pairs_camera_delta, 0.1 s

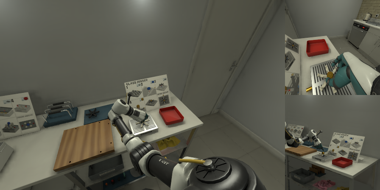R 1 161 785, 18 42 89, 93 21 -29, 26, tips 15 18 124, 15 75 125, 6 44 74, -10 40 66, -21 39 60. Base. Head -36 36. Camera 705, 0 -81 -59

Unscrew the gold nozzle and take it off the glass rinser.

position x=+0 y=+1 z=+0 rotation rx=+0.0 ry=+0.4 rz=+0.3 grip=-1 thumb thumb_x=+0 thumb_y=+0 thumb_z=+0 index index_x=+0 index_y=+0 index_z=+0 middle middle_x=+1 middle_y=+0 middle_z=+0 ring ring_x=+0 ring_y=+0 ring_z=+0 little little_x=+1 little_y=+0 little_z=+0 | base forward=+0 left=+0 turn_left=+0.0 | head pan=+0.1 tilt=+0.0
